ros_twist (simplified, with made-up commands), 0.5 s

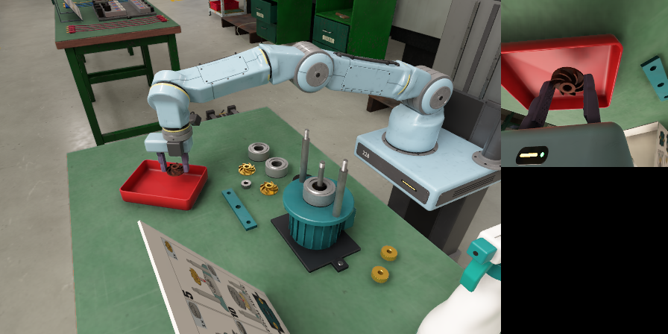R 771 -65 880, -1 0 -100, -87 50 1, 44. Camera 901 626 1364, -33 -74 -58, -90 43 -2

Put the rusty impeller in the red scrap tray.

twist: {linear: {x: 0.002, y: 0.001, z: -0.055}, angular: {x: 0.00, y: 0.00, z: 0.00}}
gripper: {position: 0.035}
